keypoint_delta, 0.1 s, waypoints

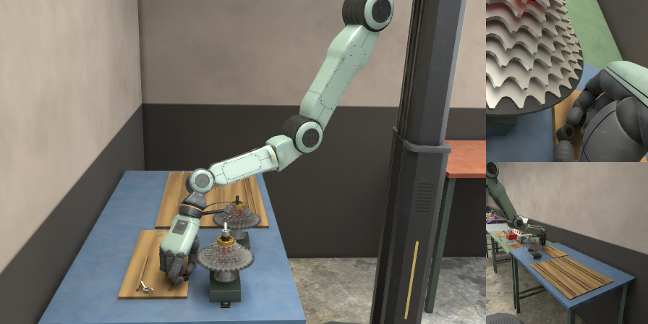R -142 669 1077, 0 100 0, -41 0 -91, 12, tips 22 34 129, 24 78 131, 8 52 90, -13 49 80. Base. Camera 678, 1 30 95, 100 -2 0

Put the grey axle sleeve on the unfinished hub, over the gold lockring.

R500500500498500495502500505t500505500i500495500m500500499r500500499 B500500500
